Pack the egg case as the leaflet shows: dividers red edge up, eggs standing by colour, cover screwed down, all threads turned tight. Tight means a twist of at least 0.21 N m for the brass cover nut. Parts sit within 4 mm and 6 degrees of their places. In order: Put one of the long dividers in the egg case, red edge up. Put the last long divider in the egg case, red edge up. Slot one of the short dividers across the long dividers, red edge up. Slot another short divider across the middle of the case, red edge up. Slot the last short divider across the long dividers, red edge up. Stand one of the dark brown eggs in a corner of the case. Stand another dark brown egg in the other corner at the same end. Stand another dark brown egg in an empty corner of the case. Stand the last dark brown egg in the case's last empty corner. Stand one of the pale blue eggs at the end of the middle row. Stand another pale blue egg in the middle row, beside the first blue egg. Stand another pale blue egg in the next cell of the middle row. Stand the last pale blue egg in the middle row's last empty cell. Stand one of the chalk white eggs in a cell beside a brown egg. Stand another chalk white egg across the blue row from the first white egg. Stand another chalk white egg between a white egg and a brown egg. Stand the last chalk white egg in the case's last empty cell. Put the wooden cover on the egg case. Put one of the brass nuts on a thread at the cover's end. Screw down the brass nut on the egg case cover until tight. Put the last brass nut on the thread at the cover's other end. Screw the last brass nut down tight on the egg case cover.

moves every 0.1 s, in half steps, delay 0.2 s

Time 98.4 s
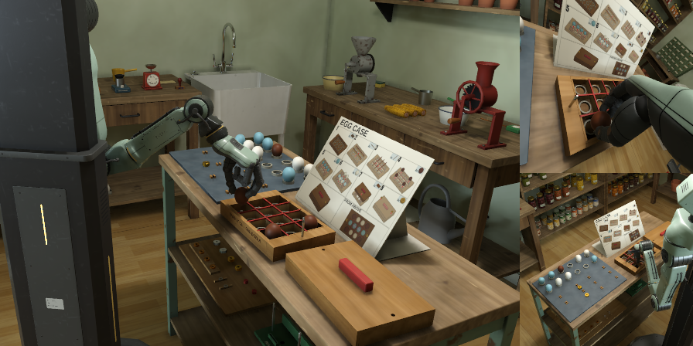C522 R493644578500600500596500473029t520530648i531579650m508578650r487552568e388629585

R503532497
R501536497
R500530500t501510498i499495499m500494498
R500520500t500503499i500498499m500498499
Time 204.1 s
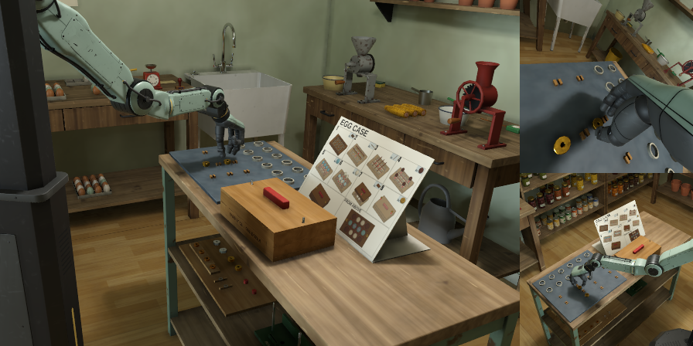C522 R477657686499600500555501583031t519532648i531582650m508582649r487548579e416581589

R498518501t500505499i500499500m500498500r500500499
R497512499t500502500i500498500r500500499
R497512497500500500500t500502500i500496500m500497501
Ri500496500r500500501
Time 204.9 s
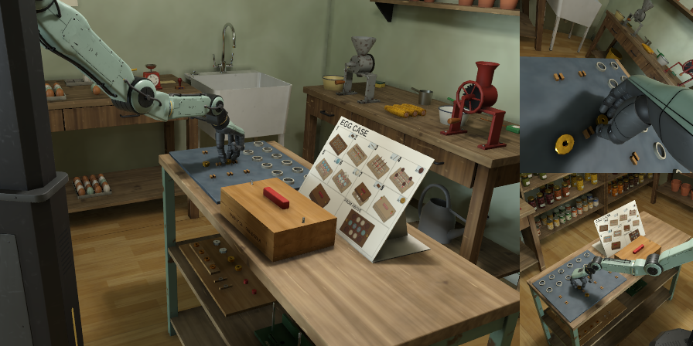C522 R477659687501600501555499583024t520536648i530579649m508579649r487548579e417580590

R497510497t500503499r500500496
Rm500498500r500501497
Ri500498499
R496494495
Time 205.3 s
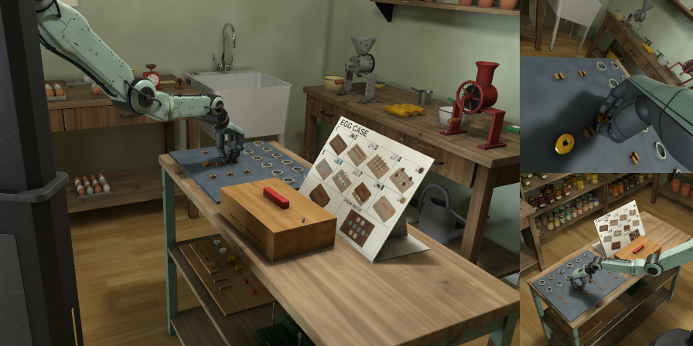C522 R477659687501600501555499583020t520540648i531578650m508579648r487549574e417580590

R496470495
R501440496t500502500
R505418488t500502500m500499500r500501499
R508412472t499497501i500501501m500500501r500499506
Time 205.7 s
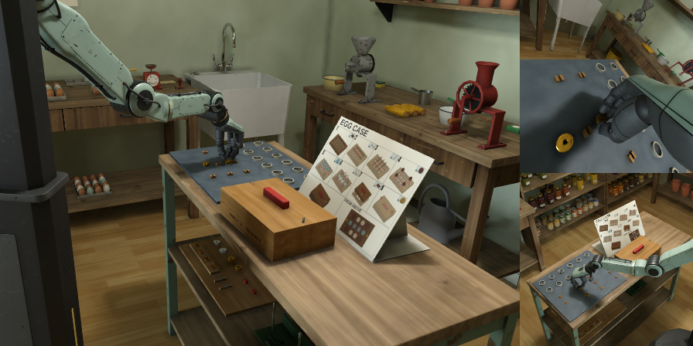C522 R477653686500600501555500583017t520541647i530576649m508577648r487549573e415583588

R515416453t499499501i500499501m500498501r500499507
R518432442498494501500t499500501i500498501m500497501r500499506
R519456440498478501500i500496501m500496501
R520476435499466503500t500503500i500495500m500496500
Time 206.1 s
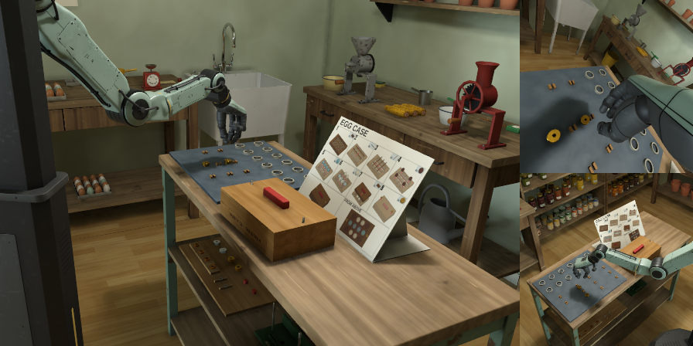C522 R480635677501600501554499584016t519540648i531576650m508576650r487548579e415588581

R517488447499474503500t500503501i500494500m500495500
Ri500493500m500495500
Rt500503500i500494500m500495500
R499500503t500506500i500494500m500495500
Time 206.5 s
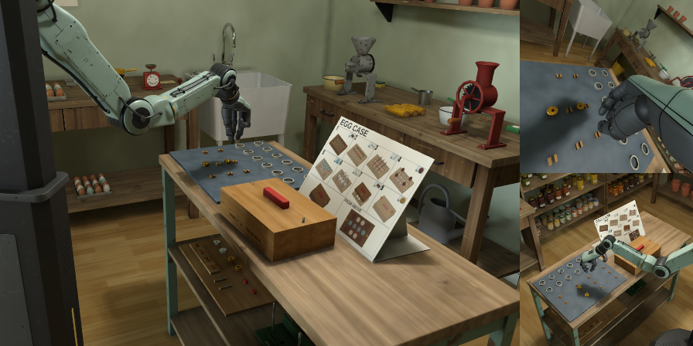C522 R483632666500600501539500592007t519543649i531569650m508570650r487548580e417590575

R496500508500494500500t500497500i500504500m500503500
R493496519500484500500t500492500i500509500m500508500
R493494531500476500500t500487500i500513500m500512500
R490494541500470500500t500488500i500513500m500511500
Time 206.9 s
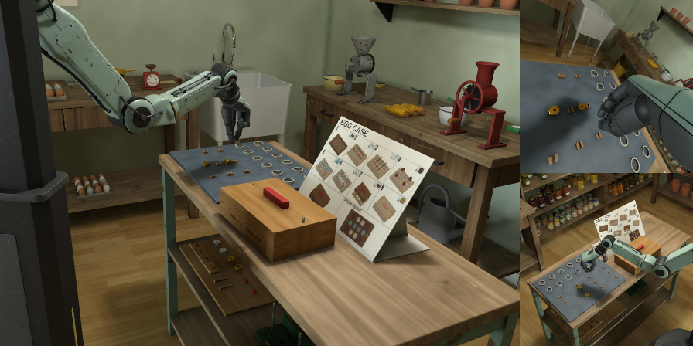C522 R482631669500600500534500594008t519543649i531569650m508570650r487548580e419589577

R486492544500466500500t500491500m500508500
R486492544500466500500m500505500
R486492544500466500500
R488492543502466499500
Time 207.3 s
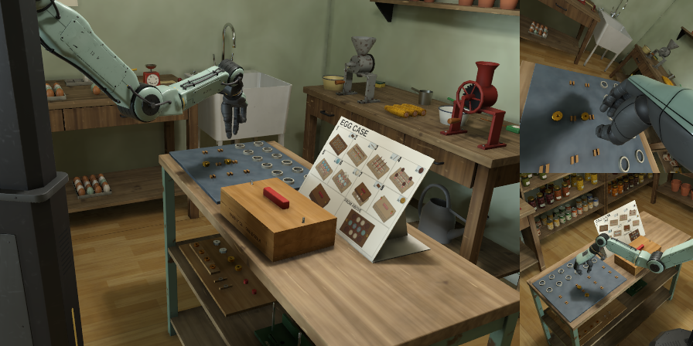C522 R479630678500600499509501600032t519531649i531582650m508582650r487548580e424580584

R491494538502470499500
R492500528500478500500
R494504514500488500500
R497502505
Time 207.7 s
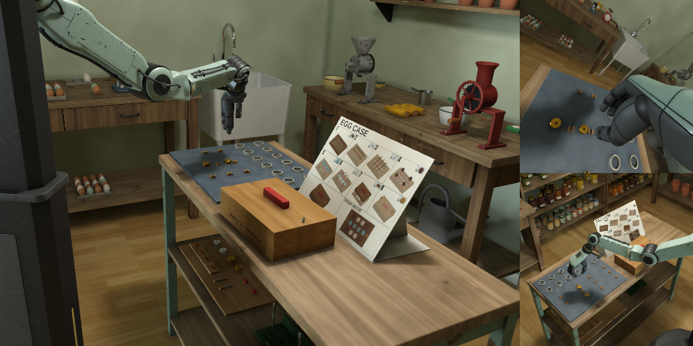C522 R477629686500600499487501599034t519530649i531582650m508583650r487548580e430569593

hold
hold
hold
R500504500
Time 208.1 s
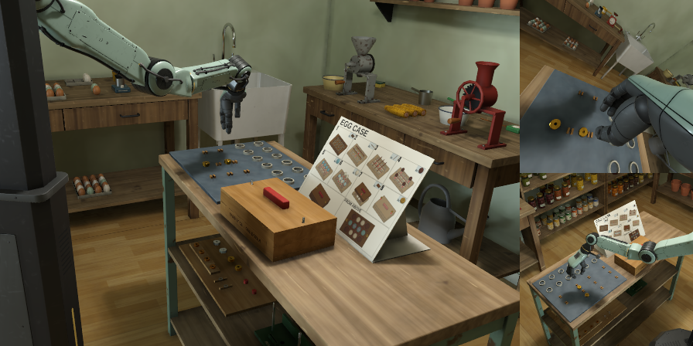C522 R477630687501600500485500599034t519530649i531582650m508583650r487548580e430568593

R500516500e502514499
R500530500e502532499
R500542500e500542500
R500550500e500540500
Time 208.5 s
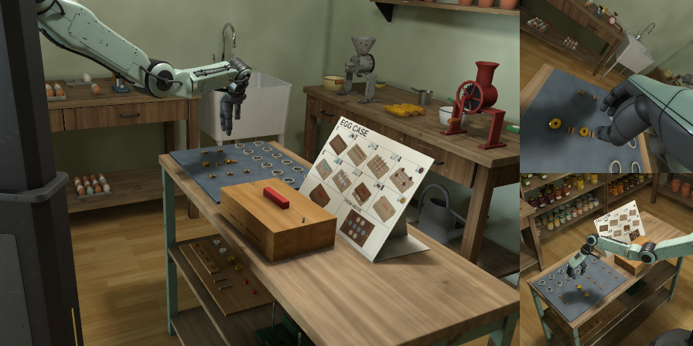C522 R477633687500600500485500599034t519530649i531582650m508583650r487548580e430571593

R498546501e500538500
R500540500e500538500
R500538500e502538499
R500538500e502538499
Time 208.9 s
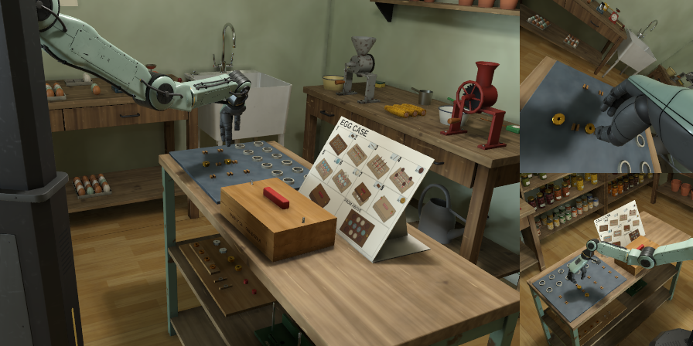C522 R477644687500600500485500599034t519530649i531582650m508583650r487548580e430580593

R500536500e500538500
R500530500e500538500
R500516500e500532500
hold
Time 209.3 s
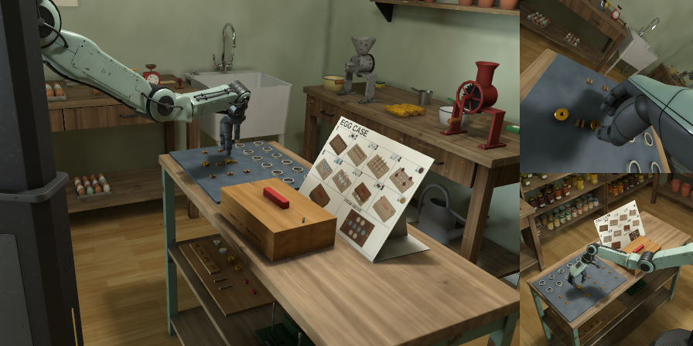C522 R477652687501600500485500599034t519530649i531582650m508583650r487548580e430588593

hold
hold
hold
R500504500t500502500i500498500m500498500
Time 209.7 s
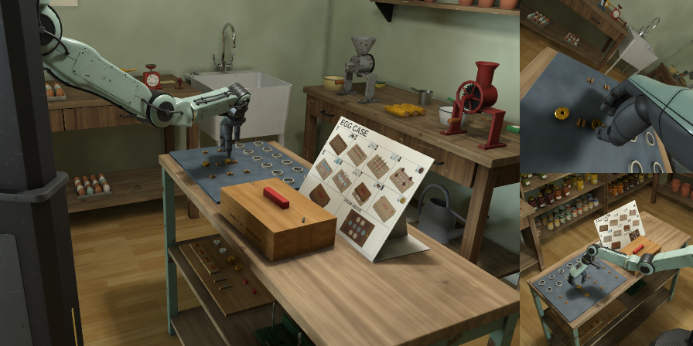C522 R477652687501600500485500599034t519530649i531582650m508583650r487548580e430590593

R501518497
R503532497t500501500
R501536497
R502530499t500503500i500497500m500498500
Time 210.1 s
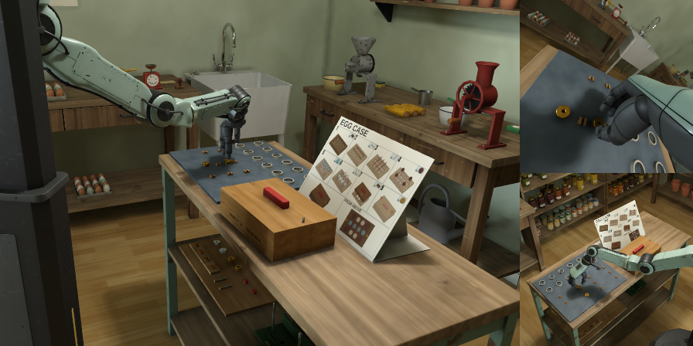C522 R477656687500600500485500599030t519532649i531580650m508581650r487548580e430590593

R500520500t500502500i500498500m500499500
R500510500t500506499i500496499m500498499r500500499
Rt500502500i500499500m500499500r500499500
Rt500502500i500498500m500499500r500500499
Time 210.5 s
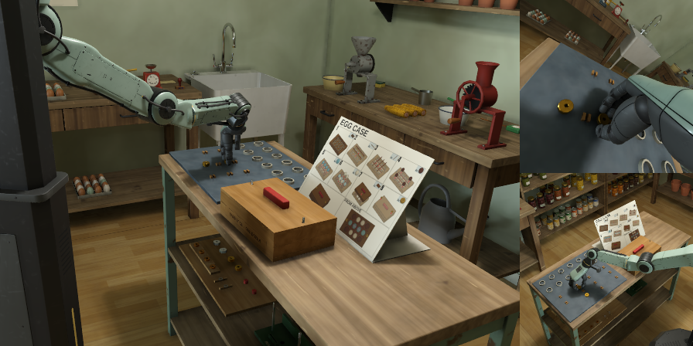C522 R477661687500600500485501599026t519534649i531578650m508580650r487548580e431588594

Rt501505498i500496499m500497499r500500498
Rt500505499m500497499r500500496
Rt500504499m500498500
Rt500504499r500500496
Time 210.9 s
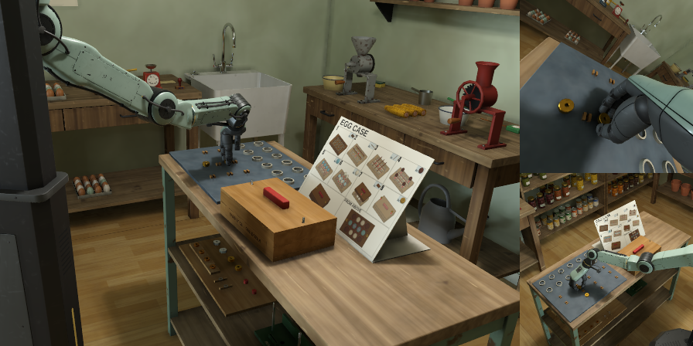C522 R477661687501600500485500599021t520537648i531576650m508577649r487548577e431589594

Rt501506498i499497499m500498499r500500497
Rt501508498i499496499m500497499r500500497
Rr500501497
Rt501507499r500501497
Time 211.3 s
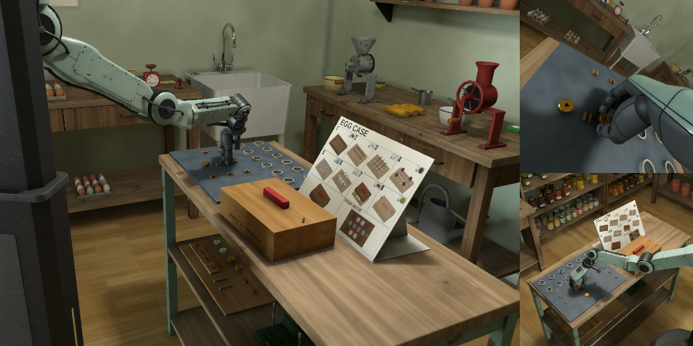C522 R477661687501600500485500599020t519537648i531576650m508577649r487548573e431589594

Ri499495499r500501497
Rr500501497
R500492500e502492499
R500476500e502476499
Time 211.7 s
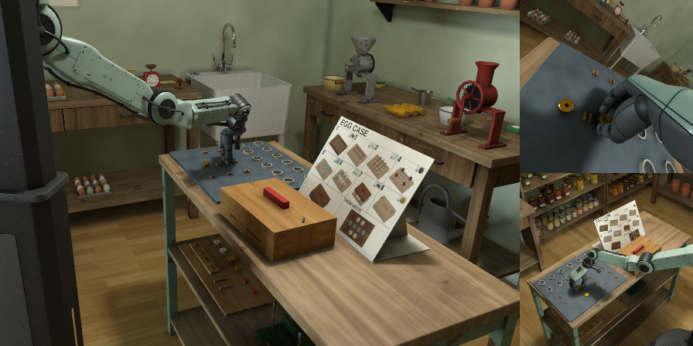C522 R477661687501600500485500599020t519537648i531576650m508577649r487549569e431589594

R500460500t502507498r500502499e500464500
R499450498e499462498
R497450499e499462498
R500454500e500460500
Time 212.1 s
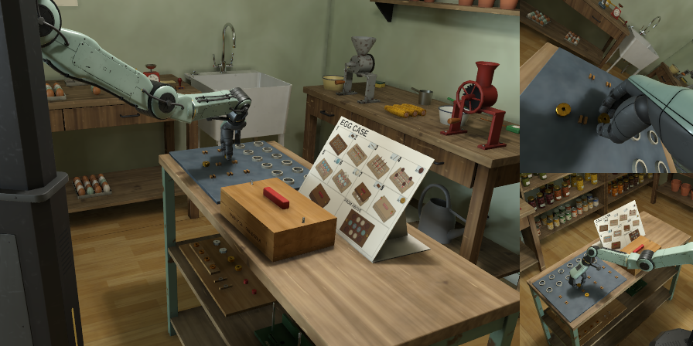C522 R477653687500600500485500599020t519537648i531576650m508577649r486551568e431582594

R500458500e502458499
R500458500e502456499
R500458500e502456499
R500466500e503456501
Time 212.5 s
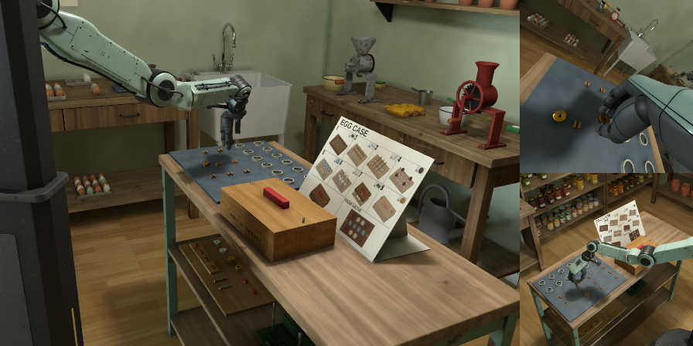C522 R477643687500600500485500599020t520537648i531576650m508577649r486552567e431573593

R500482500e503464501
hold
hold
hold
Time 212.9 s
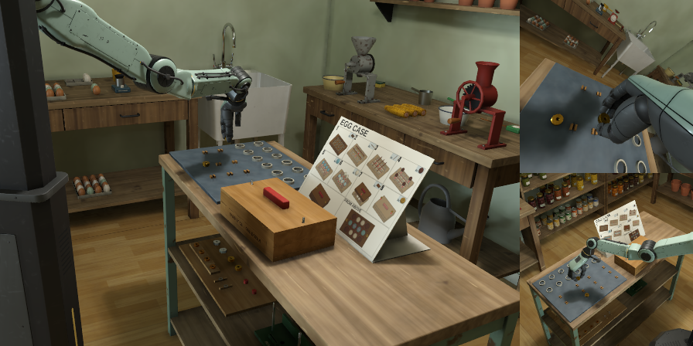C522 R477638687501600500485500599020t520537648i531576650m508577649r486552567e431566594

hold
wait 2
R499494498
R499474498
R501456491
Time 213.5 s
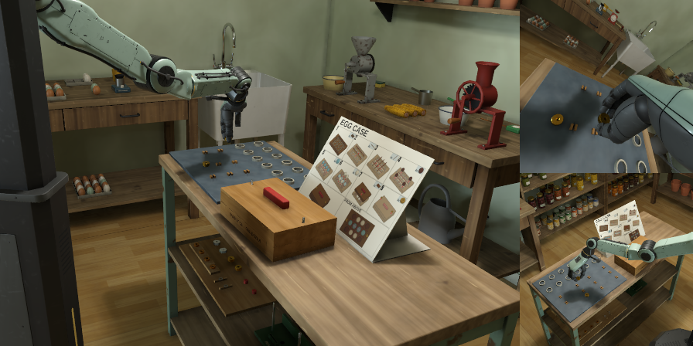C522 R477638687501600500485500599020t520537648i531576650m508577649r486552567e431566594

R514464456500496500500
R524486415501494502500
R530498396501494502500t501508498m500496498
R534500393498492501500t501510497i499494498
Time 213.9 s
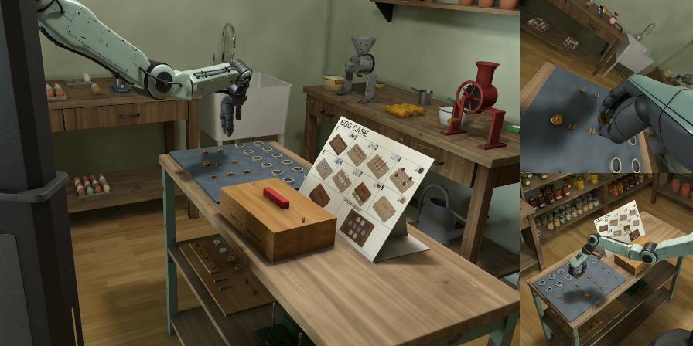C522 R479631680501600500483500599020t520537648i531576650m508577649r486552567e430574586

R532502396498492501500m500495498
R530502396499492503500t501511497i499493498
R530502396499492503500
R532502394498494501500
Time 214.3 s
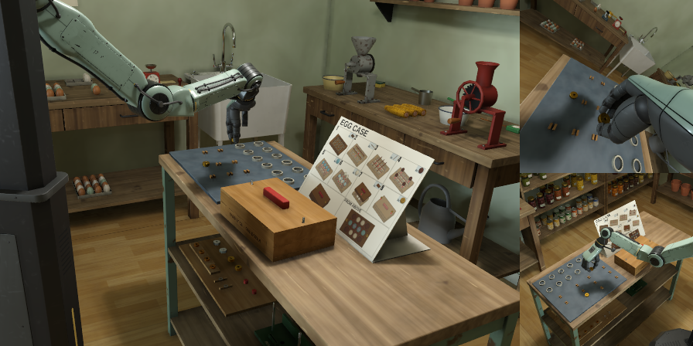C522 R486631657501600501478499598020t519537648i531576650m508576649r486552567e431583573

R532500394498494501500
R530500394498492501500
R530500396498492501500
R530502396497492503500
